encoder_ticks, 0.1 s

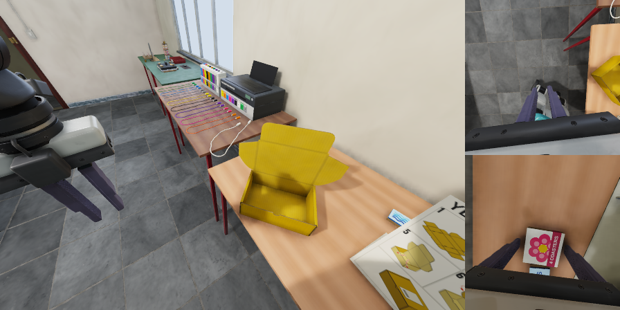R joints 86 86 -119 56 -70 63 -70, 301 -716 20, 0 0 -100, -58 81 0, 117. L joints 124 66 -96 133 -62 99 -72, 295 249 302, 0 0 -100, 63 -77 0, 26. Torso joints 400. Base. Camera 153 3 575, 74 3 -67, 4 -100 0
3026,3025,689,2690,1247,2759,1254,117,3461,2801,960,3560,1341,3177,1224,26,400,0,0,2048

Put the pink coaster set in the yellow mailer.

3026,3025,690,2691,1247,2759,1257,117,3461,2800,960,3560,1341,3178,1224,26,400,0,0,2048
